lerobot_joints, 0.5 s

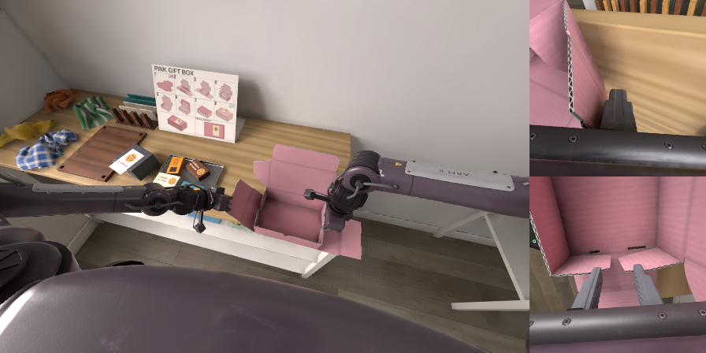R joints 84 38 -109 110 -69 -15 73, 408 -137 938, 6 -1 -100, 100 -6 6, 39. L joints 62 75 -111 116 -2 -8 -82, 429 185 923, 49 -53 -70, 31 85 -43, 0. Torso joints 852. Base. Head 12 55. Camera 125 16 1552, 56 12 -82, 21 -98 0
{"right_j1.pos": 84.5, "right_j2.pos": 37.9, "right_j3.pos": -109.4, "right_j4.pos": 109.6, "right_j5.pos": -68.8, "right_j6.pos": -14.9, "right_j7.pos": 73.5, "right_grip.pos": 35, "left_j1.pos": 61.7, "left_j2.pos": 74.9, "left_j3.pos": -110.9, "left_j4.pos": 116.0, "left_j5.pos": -2.5, "left_j6.pos": -7.9, "left_j7.pos": -82.3, "left_grip.pos": 0, "t1.pos": 851.5, "forward.pos": 0.0, "left.pos": 0.0, "turn_left.pos": 0.0, "pan.pos": 12.0, "tilt.pos": 54.9}

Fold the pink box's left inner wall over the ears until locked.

{"right_j1.pos": 82.5, "right_j2.pos": 36.6, "right_j3.pos": -109.8, "right_j4.pos": 105.3, "right_j5.pos": -67.8, "right_j6.pos": -12.1, "right_j7.pos": 70.7, "right_grip.pos": 19, "left_j1.pos": 61.8, "left_j2.pos": 74.7, "left_j3.pos": -110.8, "left_j4.pos": 115.8, "left_j5.pos": -2.8, "left_j6.pos": -7.8, "left_j7.pos": -82.0, "left_grip.pos": 0, "t1.pos": 850.9, "forward.pos": 0.0, "left.pos": 0.1, "turn_left.pos": 0.0, "pan.pos": 12.0, "tilt.pos": 54.9}
